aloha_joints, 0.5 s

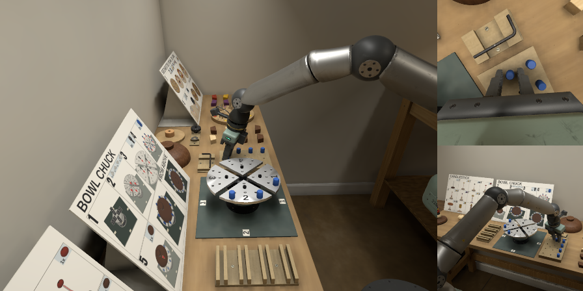R joints 15 59 -19 66 23 43 -15, 695 -299 32, 24 -10 -97, -39 -92 0, 27. Torso joints 498. Base. Camera 715 541 556, 1 -87 -50, -100 0 -2
[0.257, 1.031, -0.330, 1.150, 0.410, 0.758, -0.258, 0.25, 0.498, 0.000, 0.000, 0.000]

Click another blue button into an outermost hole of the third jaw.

[0.253, 1.016, -0.334, 1.147, 0.404, 0.775, -0.251, 0.00, 0.498, 0.000, 0.000, 0.000]
